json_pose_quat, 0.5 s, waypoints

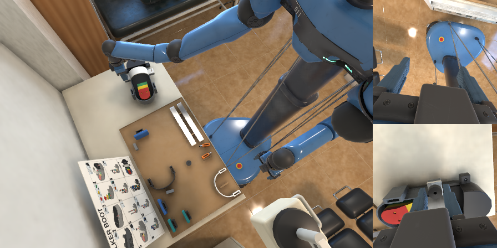R 529 -581 101, 0 0 -100, -19 -98 0, 33. L 166 216 104, 0 0 -100, 0 -100 0, 94. Base. Camera 546 169 1121, -16 -30 -94, -87 50 -1
{"right": {"position": [0.529, -0.581, 0.101], "rotation": [0.001, -0.995, 0.096, 0.002], "gripper": 0.033}, "left": {"position": [0.166, 0.216, 0.104], "rotation": [0.000, -1.000, 0.000, 0.000], "gripper": 0.094}, "base": [0.000, 0.000, 0.000]}

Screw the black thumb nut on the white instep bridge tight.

{"right": {"position": [0.528, -0.580, 0.108], "gripper": 0.009}}
